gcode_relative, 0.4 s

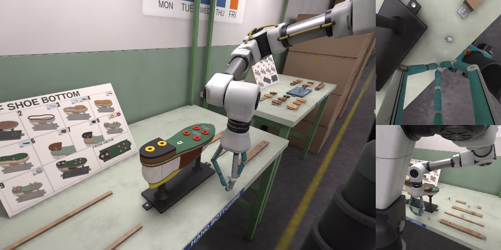R 328 10 37, 0 0 -100, -100 8 0, 11, tips 0 -9 199, 12 5 199, -12 5 199. Base. Camera 242 495 482, 39 -80 -45, -89 -46 5

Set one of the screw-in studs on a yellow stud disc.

G91 G1 X4.3 Y5.0 Z73.1 A9.9 B2.0 C19.6 S0.0
